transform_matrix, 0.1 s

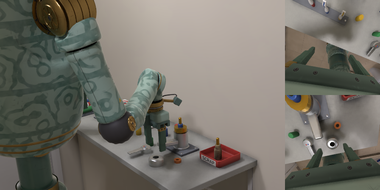R 362 -145 74, 0 0 -100, -18 -98 0, 68. L 357 171 128, 0 0 -100, 0 -100 0, 110. Base. Camera -538 -1107 669, 63 71 -31, 73 -68 -7
right matrix: 0.984 -0.177 0.003 0.362 -0.177 -0.984 0.004 -0.145 0.002 -0.004 -1.000 0.074; gripper: 0.068
left matrix: 1.000 0.001 -0.005 0.357 0.001 -1.000 0.003 0.171 -0.005 -0.003 -1.000 0.128; gripper: 0.110
base: 0.000 0.000 0.000

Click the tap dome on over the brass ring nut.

right matrix: 0.985 -0.171 0.005 0.361 -0.171 -0.985 0.005 -0.144 0.004 -0.006 -1.000 0.062
